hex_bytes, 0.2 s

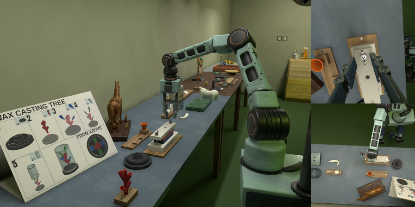R 72 414 1262, 0 100 1, 94 0 -35, 35. Base. Camera 554, 0 27 96, 100 1 0

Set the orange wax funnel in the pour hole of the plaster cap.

80275A7C47F48F6739B2D800800800
